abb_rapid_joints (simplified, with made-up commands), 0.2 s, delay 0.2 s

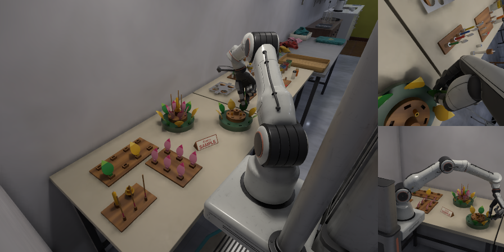R joints 50 53 62 -47 79 12, 432 -554 83, -42 36 -84, 7 -90 -42, 0, tips 21 56 176, 34 75 178, 8 76 178, -14 61 79, -31 59 72. Torso joints 551. Base. Camera -41 508 698, 53 -62 -57, -76 -65 -1
MoveAbsJ [49.8,52.7,62.2,-47.1,78.5,11.7], v10, fine, tool0;
g_MoveTo 0.0;
Set_thumb [20.7,56.2,176.0];
Set_index [33.6,75.3,177.7];
Set_middle [8.4,76.3,177.7];
Set_ring [-14.4,60.9,79.3];
Set_little [-31.1,59.3,72.3];
Set_torso [551.3];
Set_base [0.0,0.0,0.0];

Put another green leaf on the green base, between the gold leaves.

MoveAbsJ [49.7,53.2,62.2,-47.0,78.0,12.2], v10, fine, tool0;
Set_thumb [21.1,66.5,172.8];
Set_index [32.4,70.5,176.0];
Set_middle [8.1,71.6,175.5];
Set_ring [-14.9,60.8,79.4];
Set_little [-30.5,59.3,72.4];
